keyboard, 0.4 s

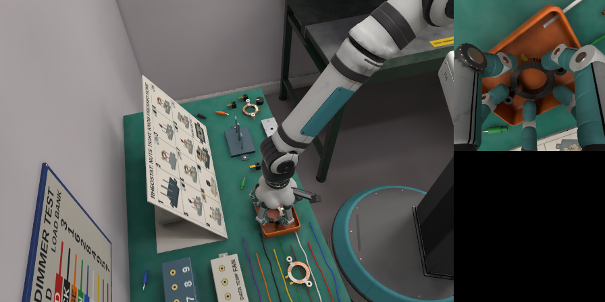R 69 853 462, 0 100 0, -98 0 -21, 56, tips 0 -34 146, 33 -11 146, 22 30 146, -22 30 146, -32 -10 146. Camera 884, -6 78 62, 100 7 0

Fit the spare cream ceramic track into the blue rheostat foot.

> r9 z3 thumb 0 -1 1 middle -1 0 0 ring 1 -2 1 little -2 0 0
